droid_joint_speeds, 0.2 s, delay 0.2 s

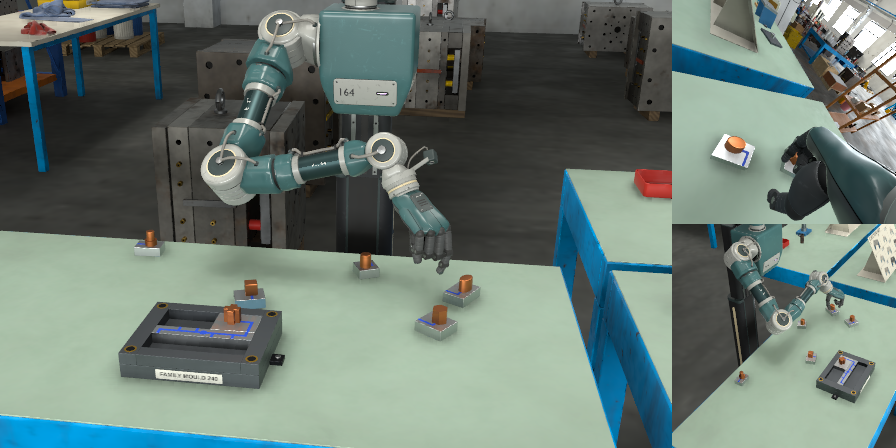R joints 46 12 -77 112 28 -75 39, 383 183 92, -2 1 -100, 64 77 0, 26, tips 15 18 124, 15 75 125, 7 43 74, -10 40 66, -21 39 59. Torso joints 745. Base. Camera 1720 230 698, -92 -15 -37, -17 99 1

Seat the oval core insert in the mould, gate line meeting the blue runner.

[0.01, -0.26, -0.13, -0.21, 0.02, 0.04, -0.13, 0.73, 0.000, 0.000, 0.000, 0.000, 0.000, 0.000, 0.000, 0.000, 0.000, 0.000, 0.000, 0.000, 0.000, 0.000, 0.000, -0.001, 0.000, 0.000, 0.00]
